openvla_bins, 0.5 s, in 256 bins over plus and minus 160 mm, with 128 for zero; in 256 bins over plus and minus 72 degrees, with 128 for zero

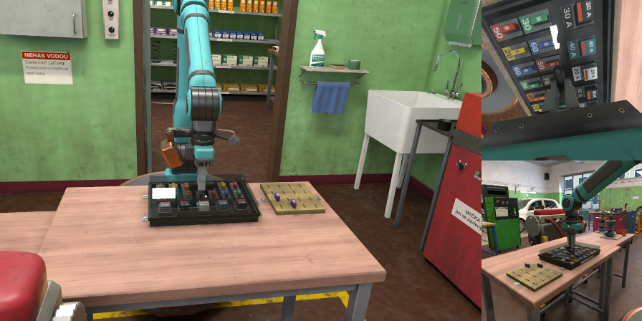R -109 65 1108, -7 93 35, 20 36 -91, 12. Camera 532, 7 -93 -36

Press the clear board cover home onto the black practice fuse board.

127 126 127 128 128 128 84
